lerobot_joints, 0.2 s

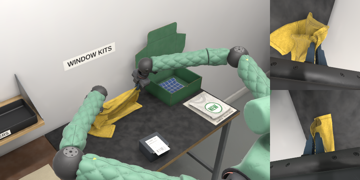R joints 102 30 -103 87 82 -71 -32, 954 -91 153, 37 1 -93, -93 -1 -37, 4. L joints 104 43 -107 94 74 -63 -33, 953 241 144, 50 1 -87, 87 1 50, 5. Torso joints 557. Base. Camera -201 833 1223, 63 -50 -59, -63 -78 -2
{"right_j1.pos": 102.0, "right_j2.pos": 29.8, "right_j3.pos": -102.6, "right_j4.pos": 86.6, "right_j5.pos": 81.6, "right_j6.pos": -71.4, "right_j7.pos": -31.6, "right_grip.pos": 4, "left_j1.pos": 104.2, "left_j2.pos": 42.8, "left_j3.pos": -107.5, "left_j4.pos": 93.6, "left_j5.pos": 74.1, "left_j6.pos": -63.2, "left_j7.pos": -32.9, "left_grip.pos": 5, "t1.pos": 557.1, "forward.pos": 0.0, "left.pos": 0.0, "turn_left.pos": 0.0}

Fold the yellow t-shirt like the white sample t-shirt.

{"right_j1.pos": 101.8, "right_j2.pos": 30.4, "right_j3.pos": -102.8, "right_j4.pos": 88.1, "right_j5.pos": 80.1, "right_j6.pos": -70.7, "right_j7.pos": -30.2, "right_grip.pos": 0, "left_j1.pos": 104.1, "left_j2.pos": 43.4, "left_j3.pos": -107.5, "left_j4.pos": 94.7, "left_j5.pos": 73.3, "left_j6.pos": -62.9, "left_j7.pos": -32.0, "left_grip.pos": 0, "t1.pos": 557.1, "forward.pos": 0.0, "left.pos": 0.0, "turn_left.pos": 0.0}
